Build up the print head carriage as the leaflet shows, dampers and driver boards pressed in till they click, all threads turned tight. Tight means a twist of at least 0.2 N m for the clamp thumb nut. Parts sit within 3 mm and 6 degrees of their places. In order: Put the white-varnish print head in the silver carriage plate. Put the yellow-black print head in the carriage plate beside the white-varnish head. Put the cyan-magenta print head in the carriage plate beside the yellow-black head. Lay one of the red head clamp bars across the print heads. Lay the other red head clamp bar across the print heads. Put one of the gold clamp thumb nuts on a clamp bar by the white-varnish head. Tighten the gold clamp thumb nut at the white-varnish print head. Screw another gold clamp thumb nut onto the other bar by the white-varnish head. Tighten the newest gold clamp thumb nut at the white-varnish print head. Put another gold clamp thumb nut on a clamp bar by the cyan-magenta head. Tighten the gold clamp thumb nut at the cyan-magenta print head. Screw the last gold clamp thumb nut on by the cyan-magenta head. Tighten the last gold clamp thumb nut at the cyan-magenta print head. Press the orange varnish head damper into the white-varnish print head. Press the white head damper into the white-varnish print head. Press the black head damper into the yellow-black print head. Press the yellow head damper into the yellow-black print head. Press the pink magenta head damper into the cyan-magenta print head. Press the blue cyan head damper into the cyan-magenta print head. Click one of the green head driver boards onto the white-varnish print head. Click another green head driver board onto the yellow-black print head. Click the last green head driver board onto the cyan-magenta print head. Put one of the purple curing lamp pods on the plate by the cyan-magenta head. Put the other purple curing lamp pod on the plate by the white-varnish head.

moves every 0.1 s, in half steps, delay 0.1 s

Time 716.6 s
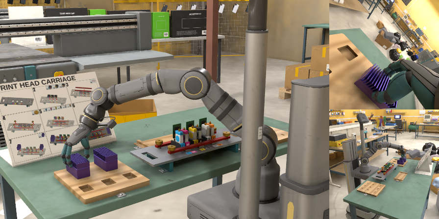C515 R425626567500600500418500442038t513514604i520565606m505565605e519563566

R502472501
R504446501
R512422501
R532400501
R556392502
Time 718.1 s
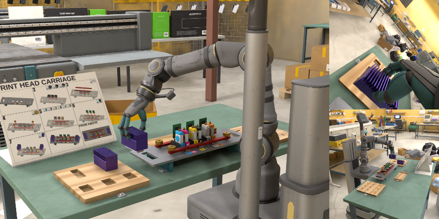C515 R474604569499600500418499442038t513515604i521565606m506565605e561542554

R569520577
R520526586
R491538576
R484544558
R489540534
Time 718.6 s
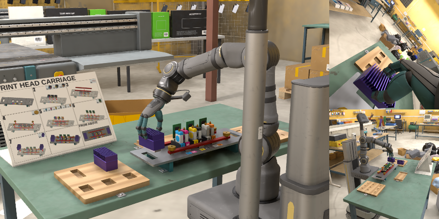C515 R484608582500600500418500442038t514514605i521565606m506565605e564542554

R495528516
R500514507
R500506503
hold
hold
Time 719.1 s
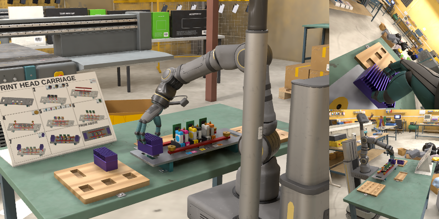C515 R482614586500600500419500442038t514514605i521565606m506565605e560542557

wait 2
R502498501502500504500
R500500503505500506500
R500502503507500508500
R500506503504500505500
R500508500
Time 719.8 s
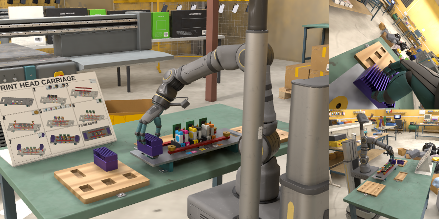C515 R482615586497600503419499442038t514514605i521565606m506565605e560542556

R500510500
R500510500
R502510501
R502510501
R502508501
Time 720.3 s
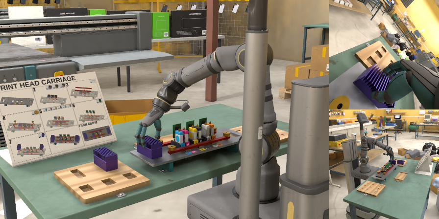C515 R482617586496600503419498442038t514514605i521565606m506565605e560542557

R502506501
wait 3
Rt502517497i499491499m499491498
Rt500499500i500499500m500499500
Ri500501500m500501500
R500502503t500499500i500502500m500502500
Rt500499500i500502500m500502500
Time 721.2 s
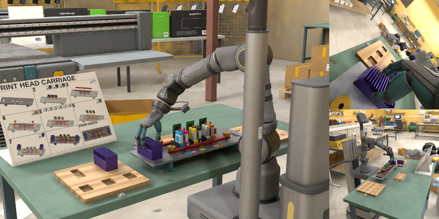C515 R482618586496600503419498442041t514512605i521565606m506566606e560542557

R500500503t500498500i500503500m500503500
R502488501t500492500i500508500m500507500
R502478501t500489500i500511500m500511500
R500468500t499492500i499507500m499507500
R503464500
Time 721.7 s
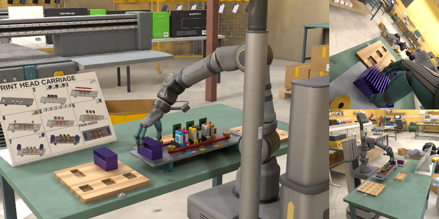C515 R482617586496600503419499442056t514505605i521574606m506574606e560542557

R516460489
R535460474
R557470455e571500463
R559484445498500499500t500501500
R510498450
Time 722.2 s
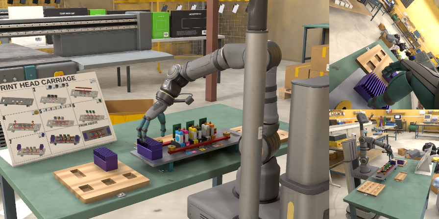C515 R486610583496600503418499442063t513501605i520577606m505577606e567542552

R447506467498500496500
R393508489498500496500
R365506506495500496500
R354506517497500498500
R352510523
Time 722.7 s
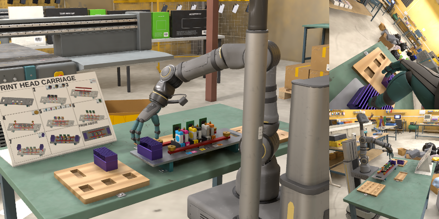C515 R478610576498600502418500442063t513502605i520577606m505577606e562542555

R356518524498500499500
R366528521
R396540519
R426546515499500502500
R458542509
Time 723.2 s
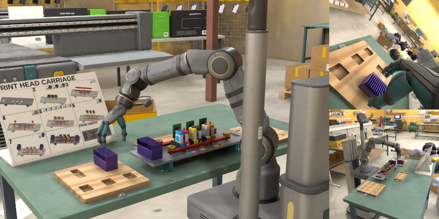C515 R453613580501600500419501442063t513502605i520577606m505577606e539549564

R481530506
hold
hold
R502502501
hold
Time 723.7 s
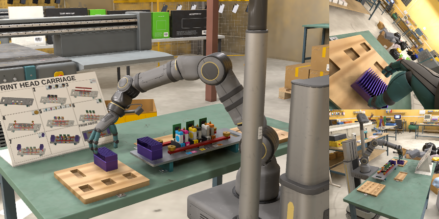C515 R446620581500600500419500442063t513502605i520577606m505577606e533552566

hold
hold
R502512501t500504500i500497500m500495500
R500524500
R500534500t500504500m500495500
R500534500t500504500i500497500m500495500
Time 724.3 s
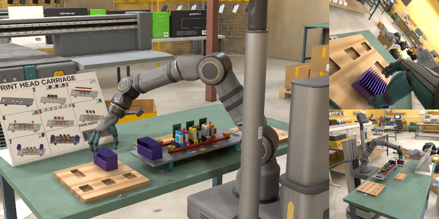C515 R446622581500600500419500442057t513504605i520575606m505573606e533552567

R502524501t500504500m500495500
R502514501t500504500i500497500m500495500
Rt500504500i500497500m500494500
Rt500504500i500497500m500494500
Rt500504500i500497500m500499500
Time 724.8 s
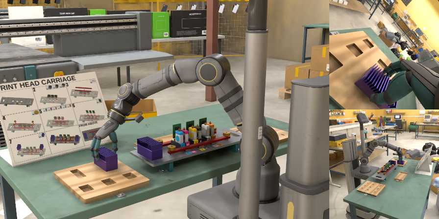C515 R446626581500600500419500442047t513510605i520571606m505567606e532553567

Rt500504500i500496500
Rt500499500i500496500
Ri500495500
Ri500495500
R502496501t500506499i500497499m500496499
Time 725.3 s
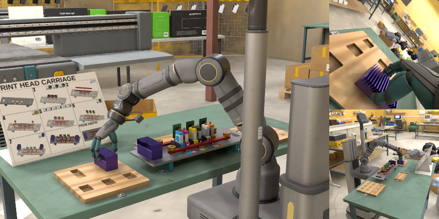C515 R446626581500600500419500442043t513511605i520566606m505566606e532553567

R500486503t501519496i499492498m500490497
R500470503t502531492i499486497m500485495
R503444502t503532491i499484497m500484495
R509420502t503532490i499483496m499483494
R522392501t503532490i498483496
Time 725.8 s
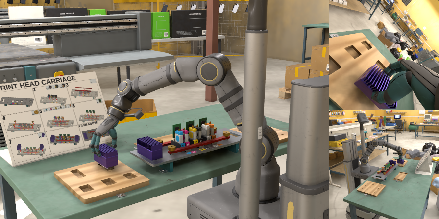C515 R446622581500600500419500442038t513514604i520564605m506564605e533553567

R540376503
R569376505
R598390506
R622420507
R640448508
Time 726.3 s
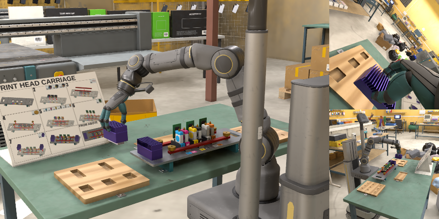C515 R457600582499600500419500442038t513514604i519564605m505564605e543547563

R651474509
R657486508
R658492509
R657494511
R658496517e595508451
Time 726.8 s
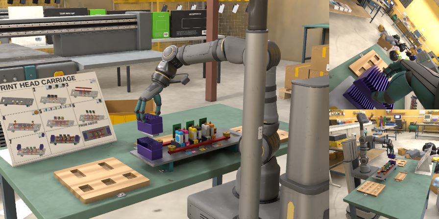C515 R486595583499600500418499442038t513514604i519564605m505564605e565542554

R656496523
R654494531
R650494543
R646494555t501533489m500484495
R641494569
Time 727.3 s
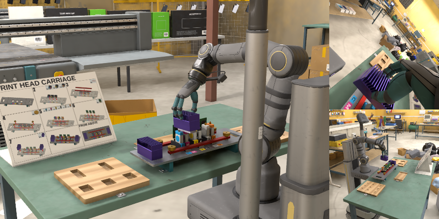C515 R516594589499600500418499442038t513514604i519564605m505564605e581544544

R632494585
R622494597
R608496612
R597496624500500497500
R588496632
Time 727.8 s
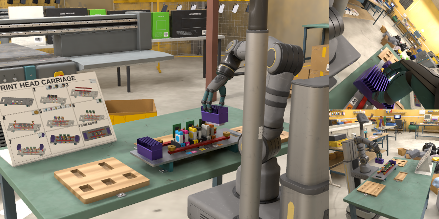C515 R540593606499600500419499442038t512514604i519564605m505564605e579543547

R580500636
R576518635
R568540629
R558572609
R546594585
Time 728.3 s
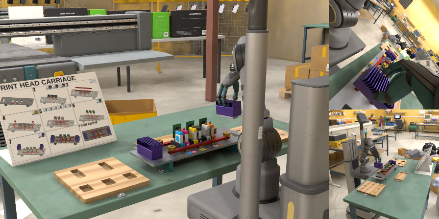C515 R554595629500600499418499442038t512514604i519564605m505564605e559545571

R531600556e493536570
R517588530
R508564513t504532490m500483495
R504540505
R502520501
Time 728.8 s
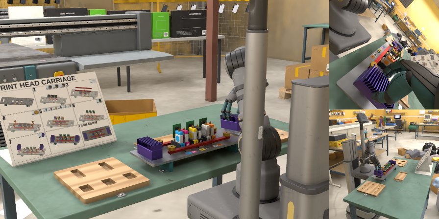C515 R560612641500600499419500442038t512514604i520564605m505564605e555552586

hold
hold
hold
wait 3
R498500499
hold
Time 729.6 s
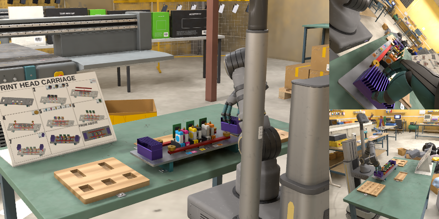C515 R560614641500600500419500442038t513514604i520564605m505564605e555552586

hold
hold
hold
R499496502
R499494502
R498496499504500505500
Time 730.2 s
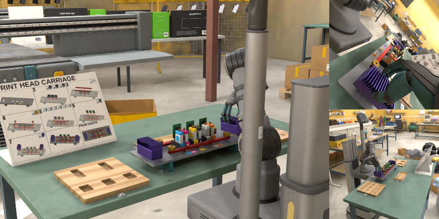C515 R560615641500600500419500442038t513514604i520564605m505564605e555552586

R500498497507502508500
R500504497507502508500
R501508498
R500510500502500504500
R500512500
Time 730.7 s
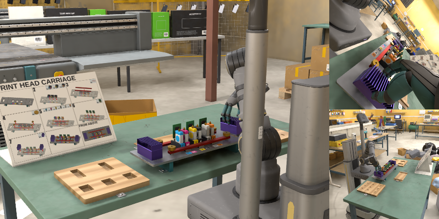C515 R559615640497600503418499443038t513514604i520564605m505564605e556551585

R500512500
R500514500
R500498500
hold
hold
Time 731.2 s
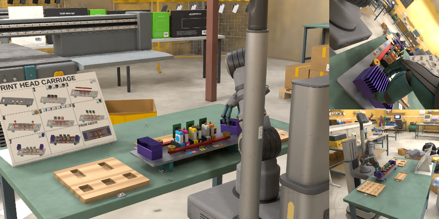C515 R559616640495600503418498442038t512514604i520564605m505564605e556551585

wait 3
R500496500503500502500
R501492498509500504500
R501490498512500507500
R502490497514500511500
R502490497513500510500
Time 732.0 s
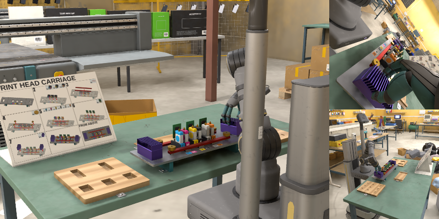C515 R559616640494600505418498442038t513514604i520564605m506564605e557550584

R503492500511500508500
R503494500508500506500
hold
R500496500
hold
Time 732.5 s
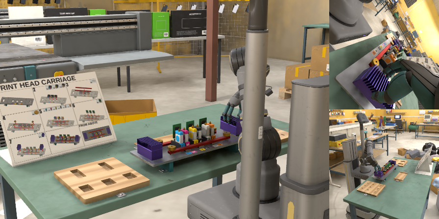C515 R560614640488598513418498442038t513514605i520564605m506564605e558549581

Rt504533489
hold
hold
R500500500501500498500
R500502497
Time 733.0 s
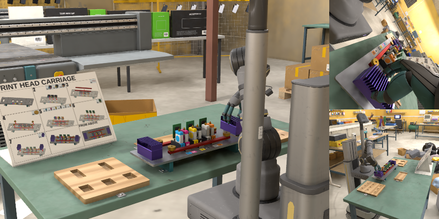C515 R560614640488598514418498442038t514513605i520564605m506564605e558549581

R501502496
R502502494
R502502497498500499500
R500504500497500498500
R499508502495500496500
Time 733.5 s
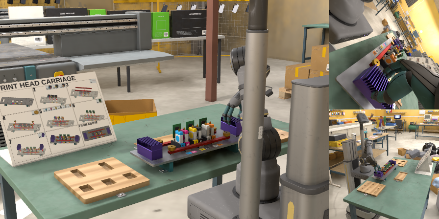C515 R560615640489598514418499442038t514513605i520564605m506564605e559548580

R498510503494500495500
R496512505494500495500
R496510505
R498508503497500498500
hold
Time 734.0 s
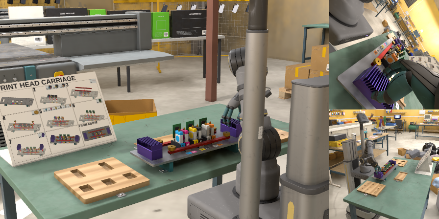C515 R560617640492599510418499442038t514513605i520564605m506564605e557550582

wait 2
R500502500t501519496i500491499m499491498
Rt500502500i500499500m500499500
Rt500499500i500501500m500501500
Rt500499500i500502500m500502500
Rt500499500i500502500m500502500
Rt500498500i500503500m500503500
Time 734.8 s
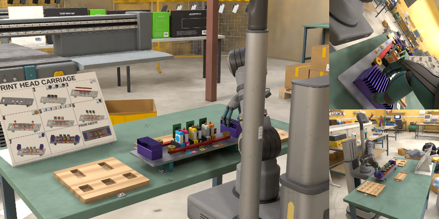C515 R560618640492599510418499442043t513510605i520566605m505566606e557550583

R499490502t500493500i500507500m500507500
R500478500t500490500i500512500m500511500
R500468500t500492500i500508500m500508500
R501464496t500496500
R502466474499508502500t499500500
R504468445497516500500t500501500
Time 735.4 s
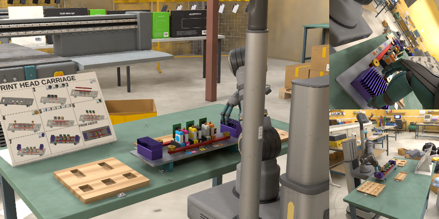C515 R560614640492599510418499442063t513501605i520577605m505576606e558549582

R506468409497528500500t500501500
R507468385496538499500
R508468373494546501500
R508468380493550502500
R503456430493550502500
